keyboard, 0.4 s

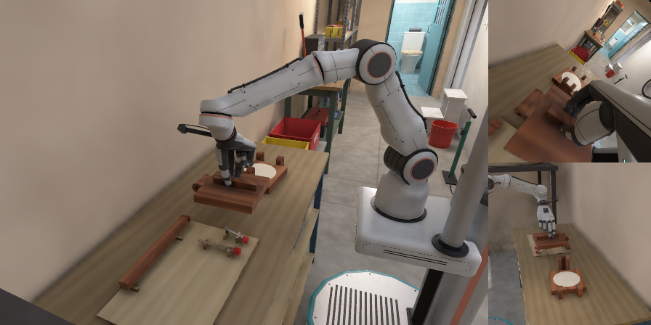R -59 516 865, -2 100 -5, 33 5 94, 24, tips 22 50 176, 34 96 178, 8 96 178, -15 60 80, -31 59 72. Base. Camera 710, -1 47 88, 100 3 0

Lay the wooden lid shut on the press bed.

> d25 r15 w66 e20 x15
